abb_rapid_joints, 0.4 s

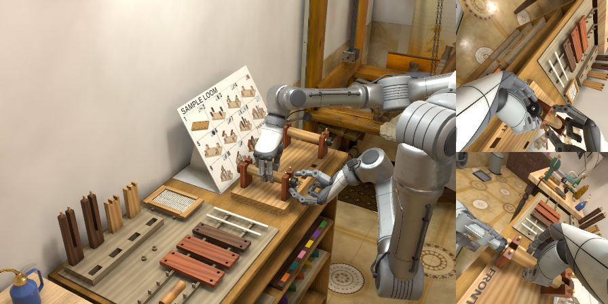R joints 67 -1 -58 69 78 -74 -41, 553 237 846, 3 -9 -100, -39 92 -9, 26, tips 15 26 134, 26 69 135, 7 69 135, -11 46 60. L joints -3 5 -44 112 -57 -96 -139, 482 201 840, 92 40 0, 18 -42 89, 33, tips 14 -26 134, 26 -76 136, 6 -75 135, -11 -45 63. Torso joints 708. Base. Camera -424 1069 1678, 71 -49 -51, -58 -81 -2
T_ROB_R: MoveAbsJ [67.3,-1.0,-57.7,69.2,78.2,-74.4,-40.7], vmax, fine, tool0;
T_ROB_R: g_MoveTo 26.1;
T_ROB_R: Set_thumb [14.6,26.4,134.1];
T_ROB_R: Set_index [26.0,68.7,135.0];
T_ROB_R: Set_middle [7.0,68.8,134.9];
T_ROB_R: Set_ring [-10.9,46.4,59.9];
T_ROB_L: MoveAbsJ [-3.4,4.6,-44.2,112.2,-57.1,-95.7,-139.1], vmax, fine, tool0;
T_ROB_L: g_MoveTo 33.4;
T_ROB_L: Set_thumb [14.4,-25.6,134.3];
T_ROB_L: Set_index [25.8,-75.6,135.6];
T_ROB_L: Set_middle [5.8,-74.9,135.5];
T_ROB_L: Set_ring [-10.8,-45.1,62.8];
Set_torso [707.9];
Set_base [0.0,0.0,0.0];

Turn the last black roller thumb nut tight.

T_ROB_R: MoveAbsJ [67.4,-0.9,-57.6,69.4,78.2,-74.4,-40.6], vmax, fine, tool0;
T_ROB_R: g_MoveTo 11.3;
T_ROB_R: Set_thumb [10.6,48.4,128.1];
T_ROB_R: Set_index [24.5,58.1,132.2];
T_ROB_R: Set_middle [5.9,59.3,131.1];
T_ROB_R: Set_ring [-10.9,45.9,60.2];
T_ROB_L: MoveAbsJ [-9.5,14.4,-42.8,127.1,-38.3,-73.9,-105.0], vmax, fine, tool0;
T_ROB_L: g_MoveTo 34.6;
T_ROB_L: Set_thumb [14.1,-24.8,134.2];
T_ROB_L: Set_index [25.8,-76.3,135.6];
T_ROB_L: Set_middle [5.8,-75.5,135.5];
T_ROB_L: Set_ring [-10.8,-43.4,70.4];
Set_base [0.1,0.0,0.0];
